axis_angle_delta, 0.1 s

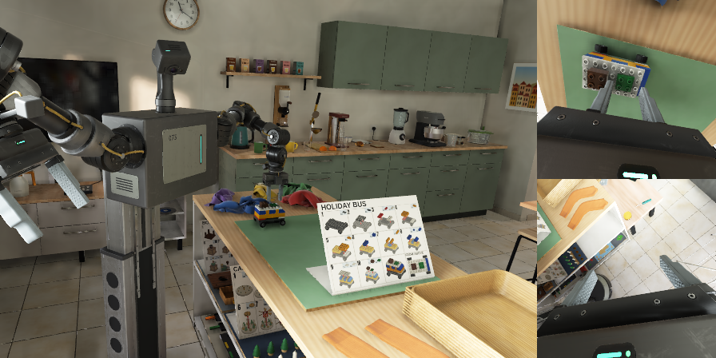R 456 -671 490, 49 27 -83, 40 -91 -6, 110. L 166 589 133, 0 0 -100, 65 76 0, 45. Base. Camera 975 -1013 702, -45 85 -26, 88 48 5

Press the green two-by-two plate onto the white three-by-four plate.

right position: 0.0 -0.1 0.0
left position: -0.2 -0.7 3.2; rotation: -0.59 0.74 -0.32 0.1; gripper: 8.5
base: 0.0 0.0 0.0
